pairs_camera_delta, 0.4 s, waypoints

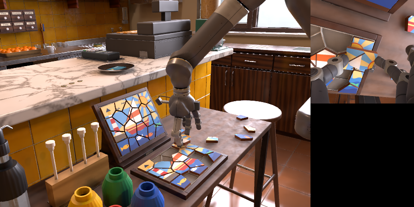R 108 124 1018, 8 90 42, 44 -41 80, 55, tips 0 -41 175, 30 97 176, 0 37 178, -30 94 176. Base. Camera 517, -3 -94 -33

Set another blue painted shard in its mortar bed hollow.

position x=-49 y=+18 z=-31 rotation rx=+0.5 ry=+2.2 rz=+1.0 grip=-14 thumb thumb_x=+0 thumb_y=+6 thumb_z=-1 index index_x=+0 index_y=+0 index_z=+0 middle middle_x=+0 middle_y=-9 middle_z=-2 ring ring_x=+0 ring_y=+0 ring_z=+0 | base forward=+0 left=+0 turn_left=+0.0
